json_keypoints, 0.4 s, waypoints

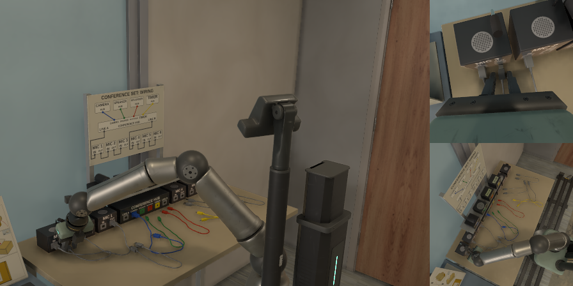R 605 348 18, 50 -7 -87, -15 -99 0, 24. Base. Camera -650 1101 806, 62 -73 -28, -76 -65 4
{"arm": {"points": [545.3, 356.9, 122.0, 608.0, 370.2, 18.2, 601.5, 326.4, 18.1]}, "base": [0.0, 0.0, 0.000]}

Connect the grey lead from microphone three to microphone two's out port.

{"arm": {"points": [539.3, 356.5, 126.0, 600.2, 357.8, 22.2, 597.2, 338.0, 22.1]}}
